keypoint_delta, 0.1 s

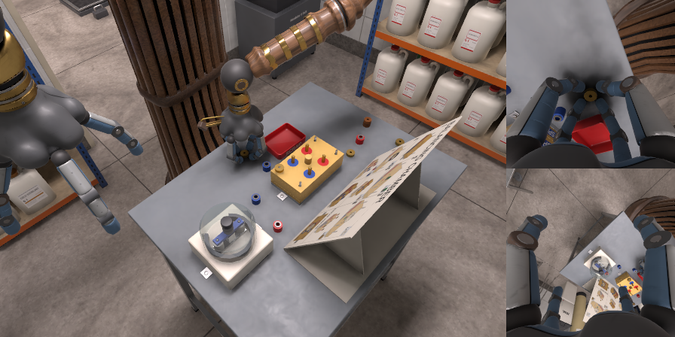R -309 444 339, 0 100 0, 72 0 69, 195, tips 0 -110 179, 109 0 179, 0 109 179, -109 0 179. L -64 798 714, 0 100 1, -86 0 51, 36, tips 0 28 179, 28 -1 179, -1 -27 179, -28 0 179. Base. Camera 816, -4 78 63, 100 5 0

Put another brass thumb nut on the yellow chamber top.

R500500500t500500500i500500500m500500500 L500500500504499497496499502t500498500i498501500m501502500r503500500 B500500500
